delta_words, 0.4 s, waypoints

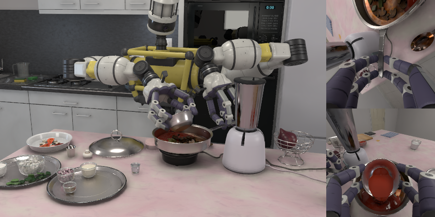R 71 423 1384, 48 46 -74, -84 0 -54, 103, tips 30 -63 234, 29 66 235, -29 61 234, -29 -59 234. L 305 462 1462, 33 79 -51, -29 60 74, 14, tips 29 20 234, 29 -20 234, -29 -19 234, -29 21 234. Camera 600, 0 27 96, 100 -1 0

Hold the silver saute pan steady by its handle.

R left 1 up 3 away 1 tipnear 1 tipright 1 close 15t500514498i500481498m500486498r500512498 L up 1 tipaway 0 close 14t500491496i500513495m500512495r500487495
